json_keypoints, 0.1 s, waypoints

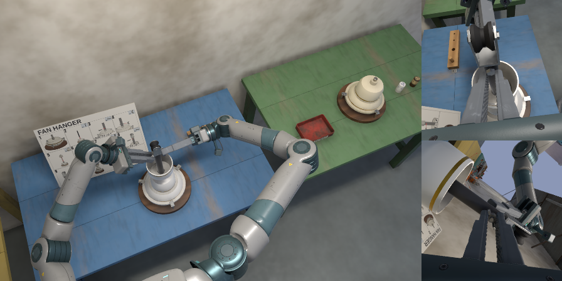R 535 -369 341, 31 95 0, -45 15 88, 13. L 554 -314 341, -23 -67 -70, -95 33 0, 12. Base. Camera -59 -17 1655, 34 -34 -88, -69 -73 2
{"right": {"points": [498.7, -483.1, 341.6, 542.8, -371.3, 326.6, 528.0, -366.5, 356.0]}, "left": {"points": [581.6, -233.5, 425.3, 538.5, -308.8, 341.0, 568.7, -319.2, 340.9]}, "base": [0.0, 0.0, 0.000]}

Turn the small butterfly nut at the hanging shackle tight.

{"right": {"points": [498.6, -482.1, 341.9, 535.6, -368.0, 331.6, 535.5, -367.9, 351.6]}, "left": {"points": [578.7, -233.8, 425.2, 541.4, -311.4, 341.0, 560.4, -318.1, 341.1]}, "base": [-0.3, 0.6, 0.000]}
